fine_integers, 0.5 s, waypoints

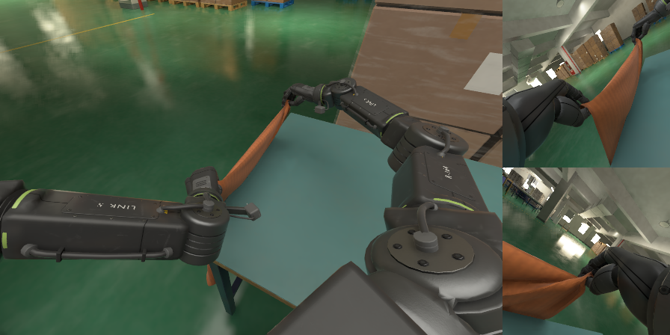R 618 -548 171, 52 21 -83, 82 17 55, 0, tips 7 44 100, 19 44 105, 2 50 108, -10 40 102, -23 42 92. L 429 -166 171, 37 -30 -88, -87 24 -44, 0, tips 13 -45 100, 18 -52 106, 2 -43 104, -11 -42 103, -23 -43 92. Base. Head -35 45. Camera 121 -49 560, 58 -40 -71, -57 -82 0
61840,-54756,17124,17119,21607,7333,0,724,4431,9964,1911,4441,10486,175,5050,10769,-1031,3983,10250,-2301,4177,9198,42874,-16608,17064,-17298,23688,-7100,0,1309,-4494,9956,1781,-5183,10626,238,-4346,10369,-1094,-4165,10252,-2287,-4286,9197,0,0,0,-6106,7867

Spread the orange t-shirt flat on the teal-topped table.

57894,-56697,13343,17267,23148,5976,0,1731,6775,8385,1590,2623,9545,365,3570,9943,-1031,3979,10251,-2294,4175,9198,38993,-18578,13274,-18515,24642,-4991,0,1717,-6630,8480,1632,-2815,9570,370,-3658,9992,-1095,-4162,10254,-2281,-4284,9198,-8,2,3,-6098,7863
